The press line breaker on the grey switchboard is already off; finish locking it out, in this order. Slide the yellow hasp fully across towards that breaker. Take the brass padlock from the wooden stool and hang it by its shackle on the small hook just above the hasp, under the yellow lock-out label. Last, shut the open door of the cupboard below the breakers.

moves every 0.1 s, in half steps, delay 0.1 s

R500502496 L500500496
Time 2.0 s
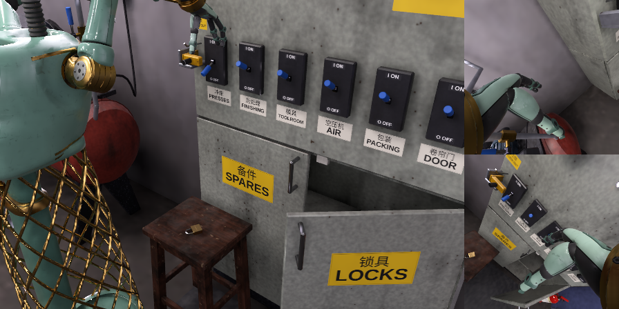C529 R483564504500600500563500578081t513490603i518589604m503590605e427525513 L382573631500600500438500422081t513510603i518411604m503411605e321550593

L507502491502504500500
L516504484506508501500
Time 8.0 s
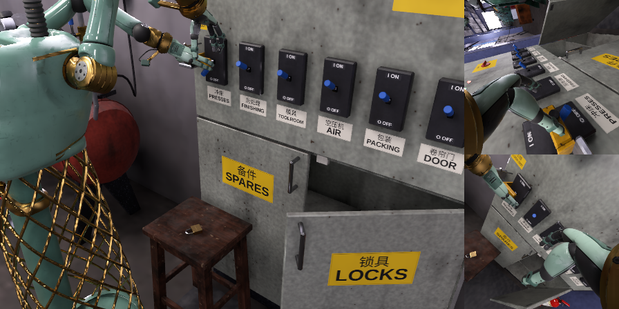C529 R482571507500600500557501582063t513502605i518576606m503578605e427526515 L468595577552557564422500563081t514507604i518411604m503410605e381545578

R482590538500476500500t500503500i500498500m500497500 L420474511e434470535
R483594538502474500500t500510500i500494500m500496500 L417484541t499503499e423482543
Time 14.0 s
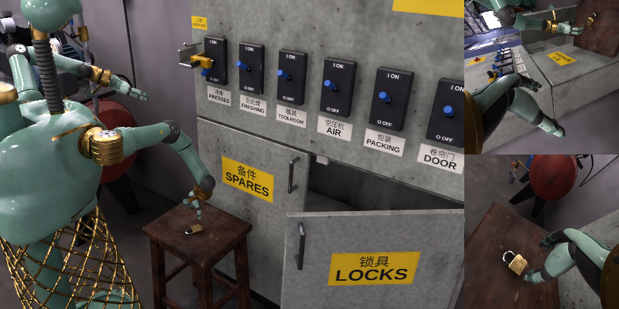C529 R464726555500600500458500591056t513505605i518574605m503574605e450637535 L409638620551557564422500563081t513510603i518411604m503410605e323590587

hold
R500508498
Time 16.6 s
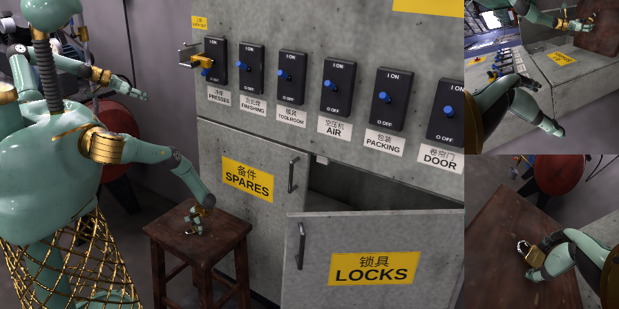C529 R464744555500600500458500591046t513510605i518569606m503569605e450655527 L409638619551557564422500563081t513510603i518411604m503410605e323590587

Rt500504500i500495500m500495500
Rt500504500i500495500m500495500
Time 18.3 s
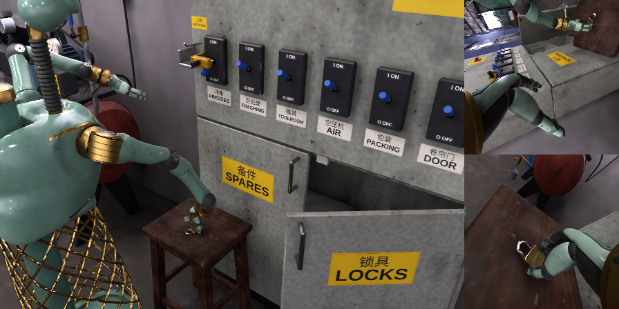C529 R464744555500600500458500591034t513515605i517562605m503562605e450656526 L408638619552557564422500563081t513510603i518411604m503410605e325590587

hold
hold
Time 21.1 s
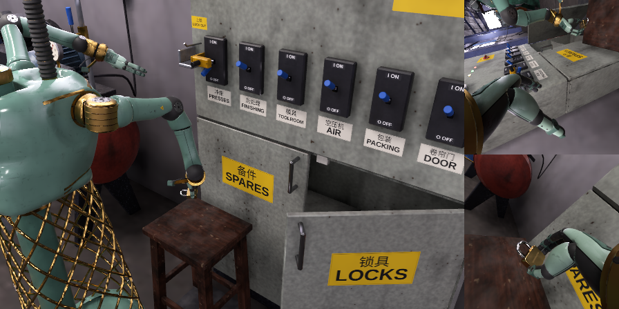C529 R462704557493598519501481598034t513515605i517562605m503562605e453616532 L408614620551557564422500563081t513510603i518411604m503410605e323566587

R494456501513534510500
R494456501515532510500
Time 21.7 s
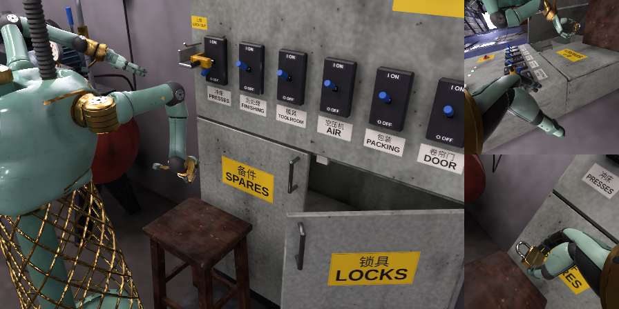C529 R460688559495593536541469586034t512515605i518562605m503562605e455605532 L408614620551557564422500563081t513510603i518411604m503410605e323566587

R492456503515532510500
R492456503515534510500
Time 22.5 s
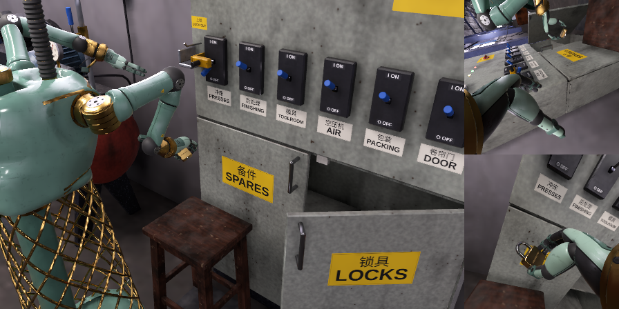C529 R457668562507583555581463546034t512515605i518562605m503562605e456594530 L408614620551557564422500563081t513510603i518411604m503410605e323566587

R492456503515532510500
R491456505515532510500
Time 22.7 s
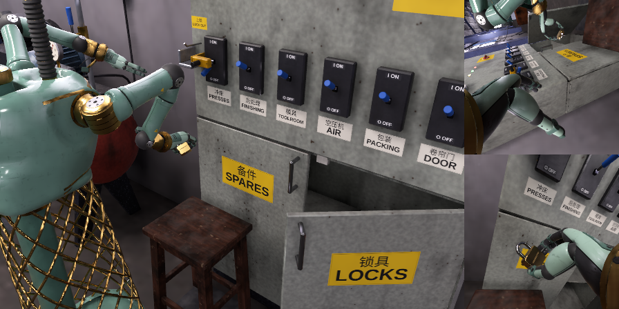C529 R456663563512581557587464533034t512515605i518562605m503562605e456591530 L408614620551557564422500563081t513510603i518411604m503410605e323566587

R491456505515534508500
R491454505515534508500
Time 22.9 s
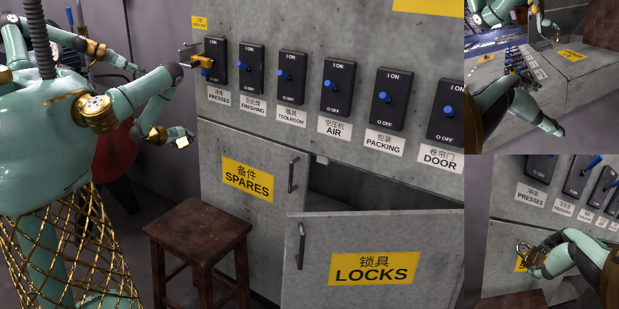C529 R455658564516578560592466520034t512515605i518562605m503562605e456589529 L408614620551557564422500563081t513510603i518411604m503410605e323566587

R491452505513534510500
R491450505513534510500e483472504
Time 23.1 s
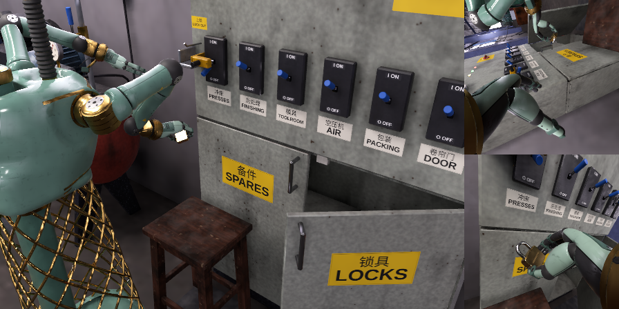C529 R454653565522576562595468506034t512515605i518562605m503562605e456588529 L408614620551557564422500563081t513510603i518411604m503410605e323566587

R493448505515532508500e469460510
R491444507515532508500e459450509
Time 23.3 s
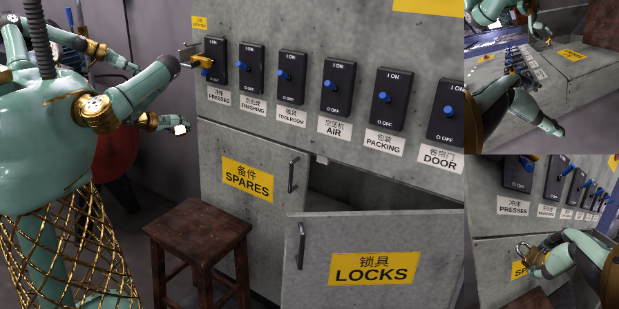C529 R454647566527574562596472492034t512515604i518562605m503562605e454585529 L408614620551557564422500563081t513510603i518411604m503410605e324566587

R491440511515534508500t503525493m501490497e455444503
R491436511515534510500e452440494
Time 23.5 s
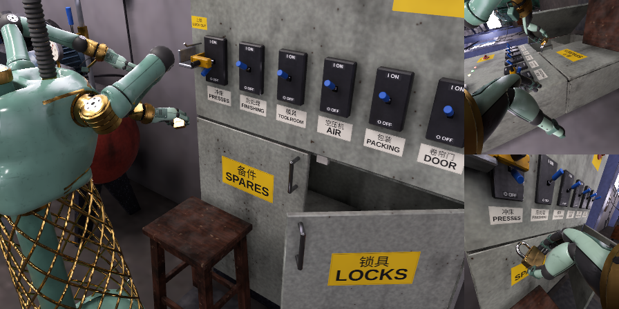C529 R453639567534570562594476475034t512515604i518562605m503562605e448576530 L408614620551557564422500563081t513510603i518411604m503410605e323566587

R491430511515534510500e457446489
R490422513515532508500e460450483
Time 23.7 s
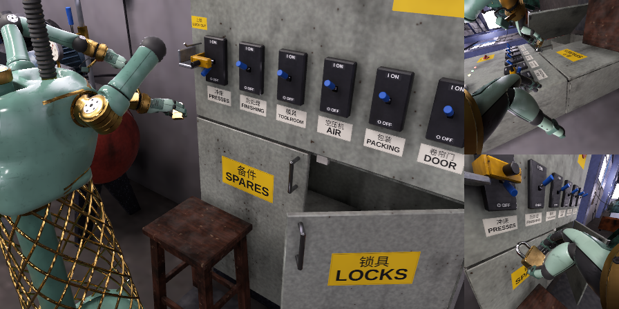C529 R452633569538569562591480465034t512515605i518562605m504562605e445572529 L408614620551557564422500563081t513510603i518411604m503410605e324566587

R490410519513530508500e460452477
R489400523513526508500e465458476
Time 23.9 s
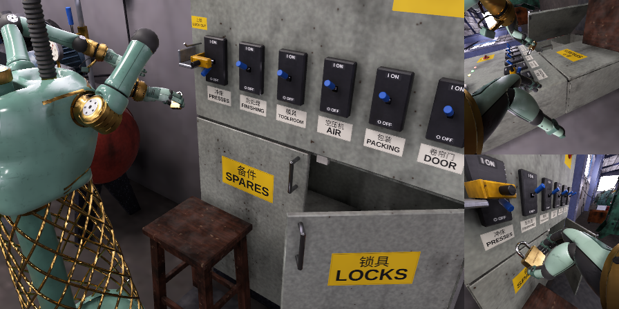C529 R451624571544567560587485453034t512515605i518562605m504562605e441567527 L408614620551557564422500563081t513510603i518411604m503410605e324566587

R489398523511518507500e461460475
R491398525509510505500e462466480
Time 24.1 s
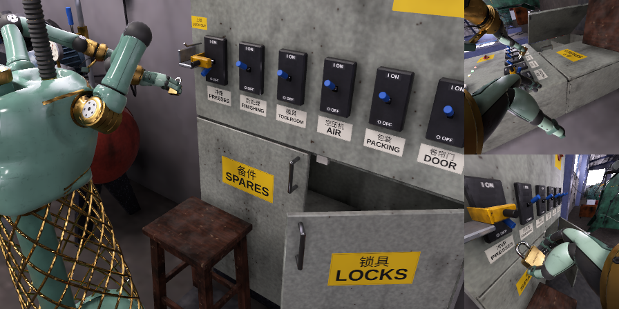C529 R450612574547566559582491444034t512515605i518562605m504562605e438562523 L408614620551557564422500563081t513510603i518411604m503410605e324566587

R493398527508506503500
R497402528508506501500t504525493
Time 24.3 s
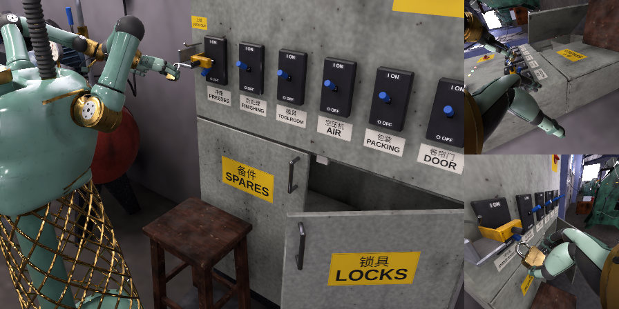C529 R449601577548565559581494441034t512515605i518562605m504562605e434557520 L408614620551557564422500563081t513510603i518411604m503410605e324566587

R508420535506504501500
R519442541506502501500
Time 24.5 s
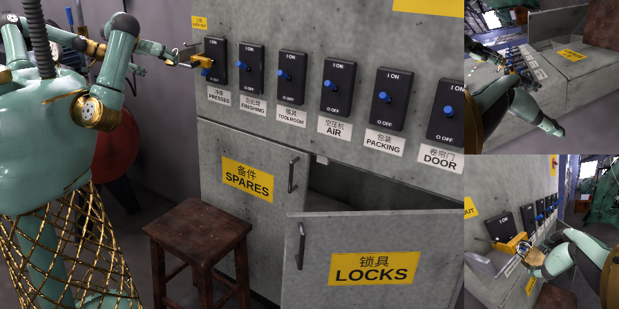C529 R449588582548564559579497439034t513515605i518562605m504562605e431556520 L408614619551557564422500563081t513510603i518411604m503410605e324566587

R526468537
R525488529
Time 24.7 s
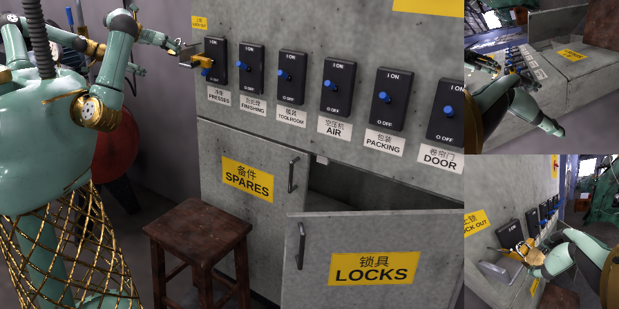C529 R451585585548564560579498439034t513515605i518562605m504562605e430557521 L408614620551557564422500563081t513510603i518411604m503410605e324566587

R517498514
hold
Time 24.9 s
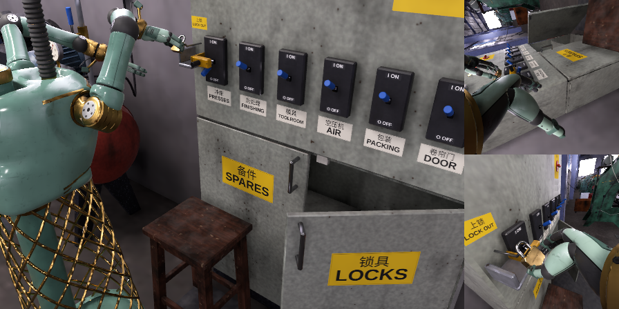C529 R453584589549564560579498439034t513515605i518562605m504562605e430558523 L408614620551557564422500563081t513510603i518411604m503410605e324566587

hold
hold
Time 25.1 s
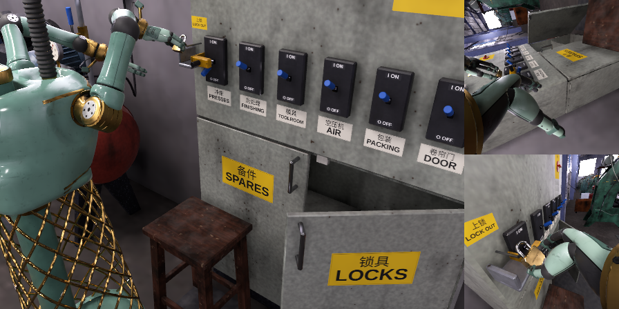C529 R454584589549563560579497439034t513515605i518562605m504562605e430558524 L408614620551557564422500563081t513510603i518411604m503410605e324566587

hold
hold
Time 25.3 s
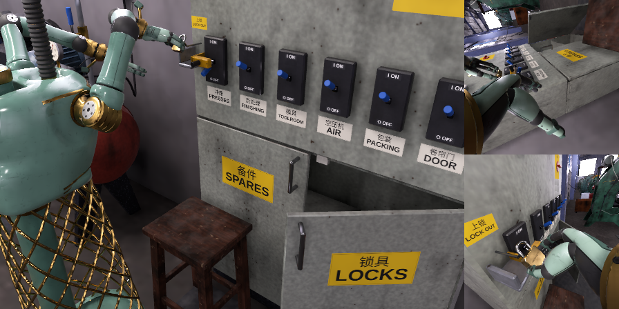C529 R453584589549563560579498439034t513515605i518562605m504562605e430558524 L408614619551557564422500563081t513510603i518411604m503410605e324566587

R501502494
hold
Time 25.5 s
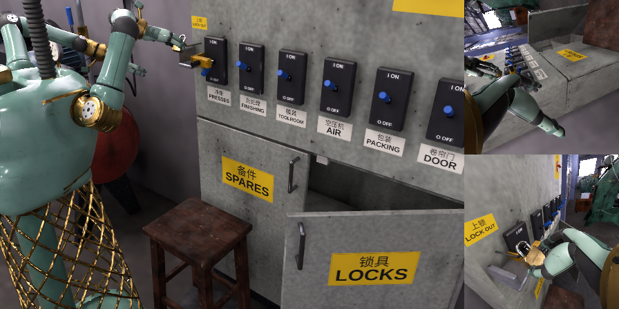C529 R453584589549563560579497439034t513515605i518562605m504562605e430558524 L408614620551557564422500563081t513510603i518411604m503410605e324566587

hold
hold
R502512500498500500500
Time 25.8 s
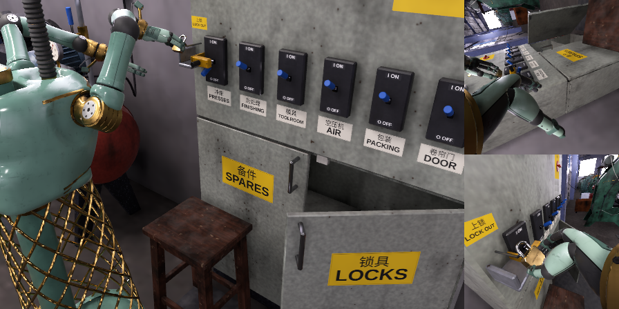C529 R454584589549563560579498439034t513515605i518562605m504562605e430558524 L408614620551557564422500563081t513510603i518411604m503410605e324566587

R505524507498500502500
R509526509498500502500
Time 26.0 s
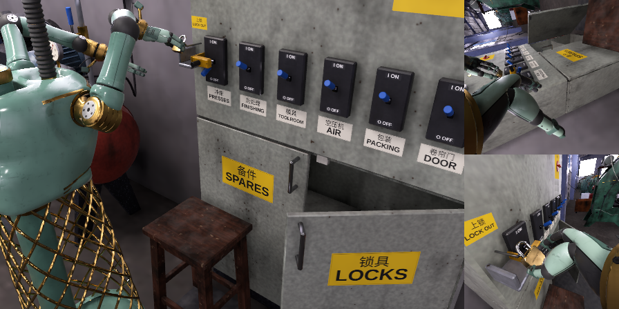C529 R454585589549564560579497439034t513515605i518562605m504562605e430559524 L408614619551557564422500563081t513510603i518411604m503410605e324566587

R511524509
R509522505
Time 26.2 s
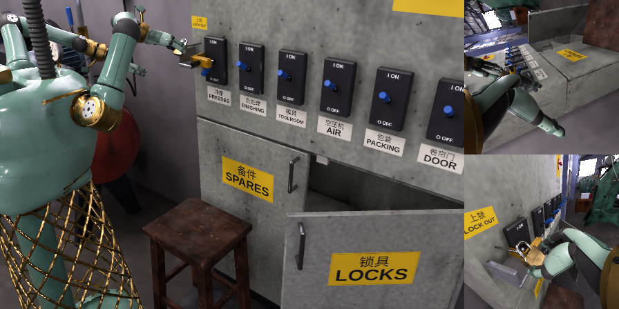C529 R454588591548565559579497439034t513515605i518562605m504562605e431560526 L408614620551557564422500563081t513510603i518411604m503410605e324566587

R504520500
R502512496
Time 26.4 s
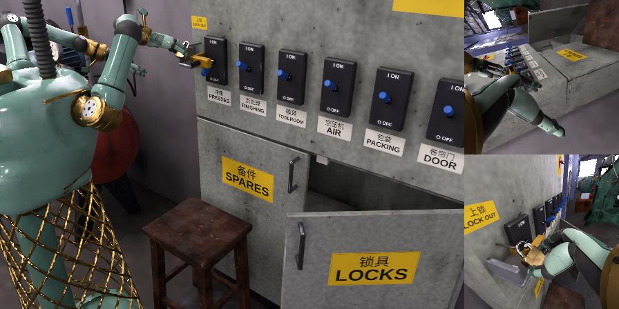C529 R456591592548565559579497439034t513515605i518562605m504562605e431561527 L408614620551557564422500563081t513510603i518411604m503410605e324566587

hold
hold
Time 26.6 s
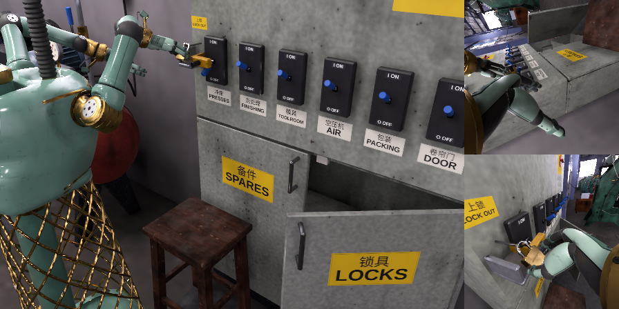C529 R456592592548565559579497439034t513515605i518562605m504562605e431562527 L408614620551557564422500563081t513510603i518411604m503410605e324566587

hold
hold
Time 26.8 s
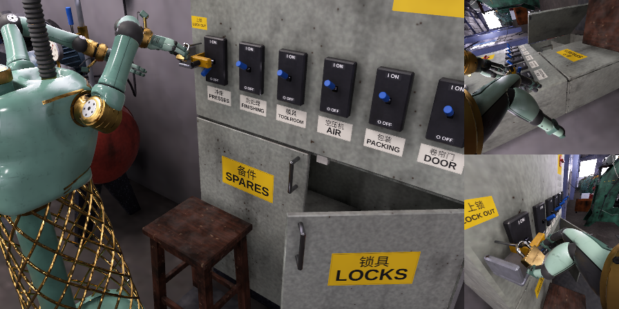C529 R456592592548565559579497439034t513515605i518562605m504562605e431562527 L408614620551557564422500563081t513510603i518411604m503410605e324566587

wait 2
R499498494
hold
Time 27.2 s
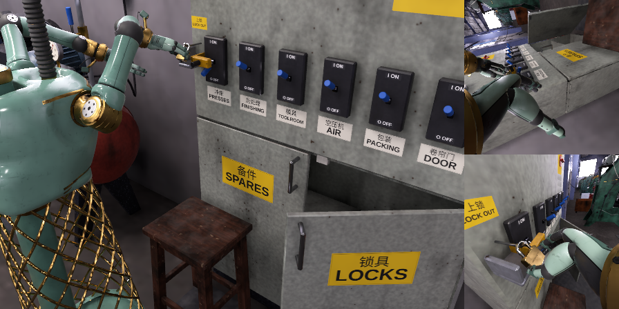C529 R456592592548565559579497439034t513515605i518562605m504562605e431562527 L408614620551557564422500563081t513510603i518411604m503410605e324566587

hold
hold
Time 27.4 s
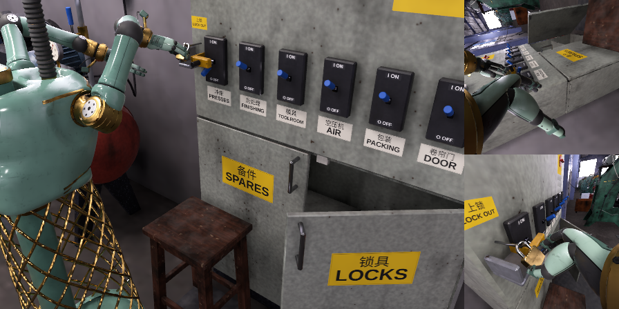C529 R456592592548565559579497439034t513515605i518562605m504562605e431562527 L408614620551557564422500563081t513510603i518411604m503410605e324566587

Rt501513498i500492499m500495499
Rt499500500i500499500m500499500
Rt500498500i500501500m500501500
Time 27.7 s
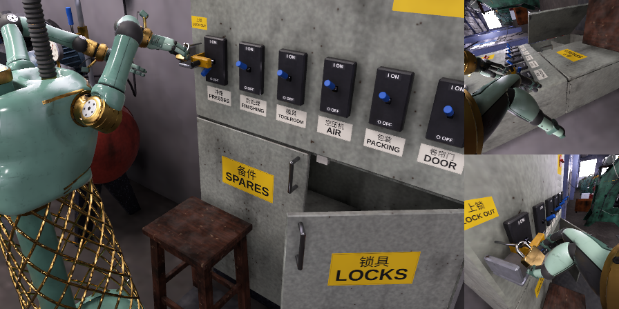C529 R456592592548565559579497439036t513514605i518563606m504563605e431562527 L408614620551557564422500563081t513510603i518411604m503410605e324566587

Rt500498500i500503500m500503500
Rt501498500i500504500m500504500
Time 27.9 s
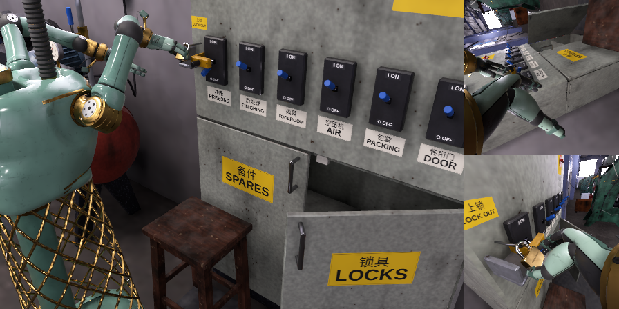C529 R456592592548565559579497439039t513512605i518564606m504564605e431562527 L408614620551557564422500563081t513510603i518411604m503410605e324566587

R500502496t500494500i500507500m500508500
Rt500492500i500509500m500509500
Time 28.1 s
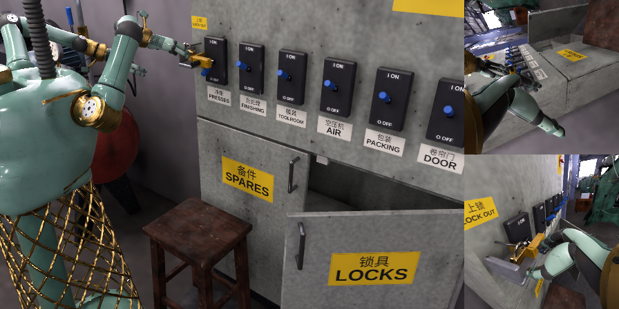C529 R456592592548565559579497439042t513511605i518566606m504566605e431562527 L408614620551557564422500563081t513510603i518411604m503410605e324566587

hold
hold
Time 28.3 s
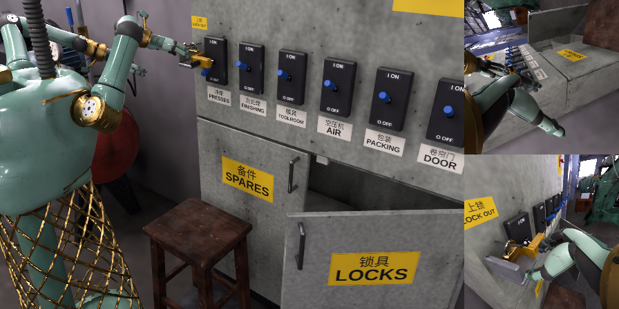C529 R456592592548565559579497439053t513506605i518572606m504572605e431562527 L408614620551557564422500563081t513510603i518411604m503410605e324566587

Rt500499500
hold
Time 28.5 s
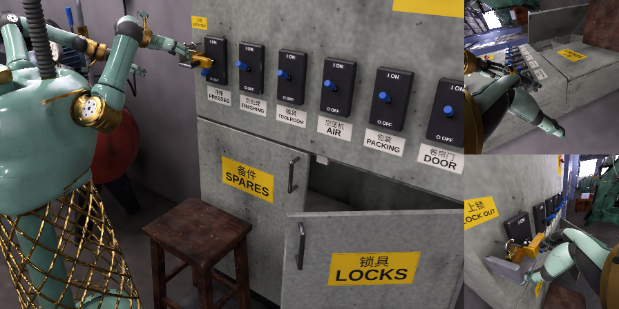C529 R456592592548565559579497439057t513504605i518574606m504574605e431562527 L408614620551557564422500563081t513510603i518411604m503410605e324566587

hold
R492496483t500494500i500506500m500506500
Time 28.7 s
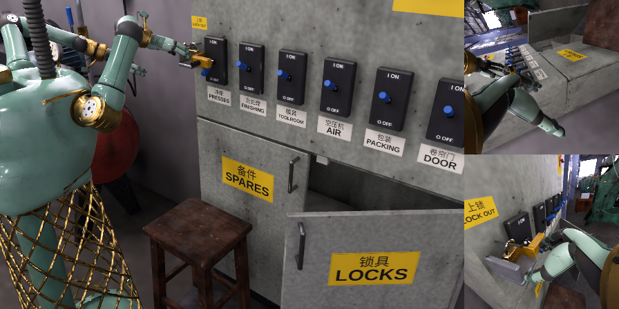C529 R456592592548565559579497439057t513504605i518574606m504574605e431562527 L408614620551557564422500563081t513510603i518411604m503410605e324566587

R484494466t500486499i500512500m500515500
R482500444498498500500t500486498i500512499m500514500
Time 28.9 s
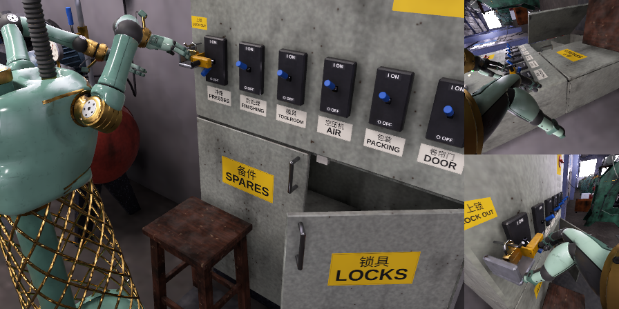C529 R454591589548565559579497439070t513498605i518581606m504581606e431560525 L408614620551557564422500563081t513510603i518411604m503410605e324566587

R490512430494494497500i500508498
R520536432489490493500
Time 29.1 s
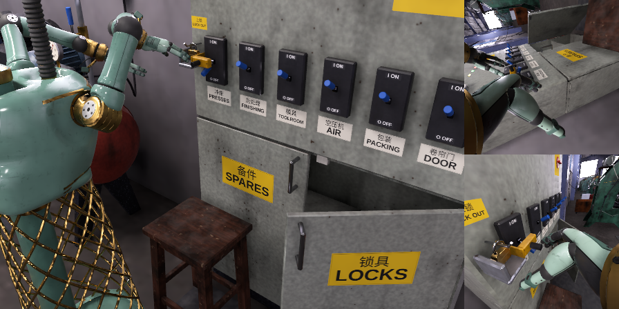C529 R452592582548565559581495441081t513490603i518587605m504588606e434557520 L408614620552557564422500563081t513510603i518411604m503410605e324566587

R549558441483486490500t500499500
R562570449481486490500
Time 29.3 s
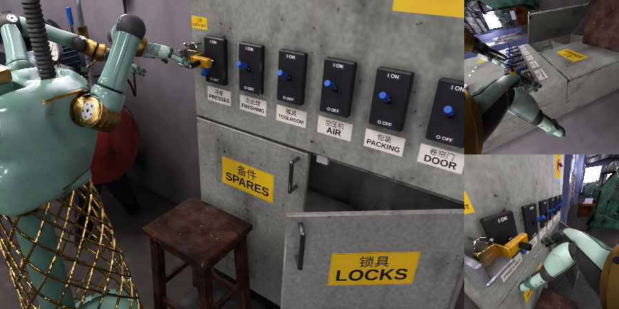C529 R457598575547566558583488446081t513489603i518586605m504589606e439556515 L408614619552557564422500563081t513510603i518411604m503410605e324566587

R564572451481486488500
R562570451483486488500
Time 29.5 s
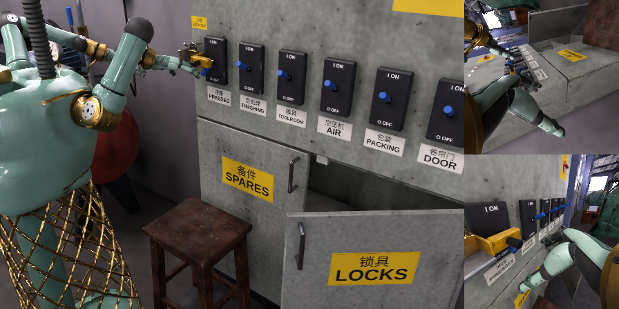C529 R465606570547568556586481452081t513489603i518586605m504589606e444558513 L409614620551558564422500563081t513510603i518411604m503410605e324566587

R560568449483486490500
R561566447481486490500
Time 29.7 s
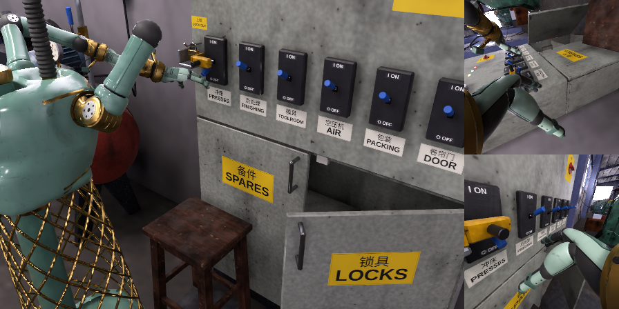C529 R471614565547570555587474459081t513489603i518586605m504589606e449559510 L408614620551557564422500563081t513510603i518411604m503410605e324566587

R561566445481486488500
R561562441483486490500
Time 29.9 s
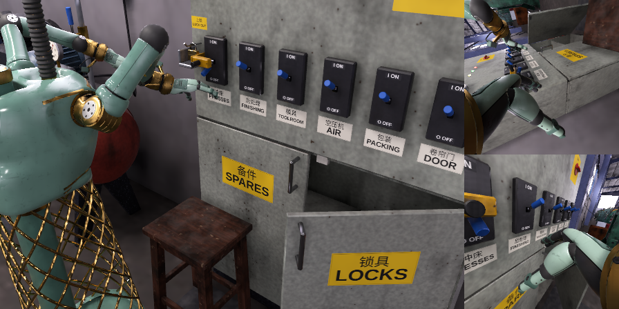C529 R476620561547571553588469464081t513490603i518586605m504589606e451561509 L408614620552557564422500563081t513510603i518411604m503410605e323566587

R562556437483488492500
R562550431483488492500
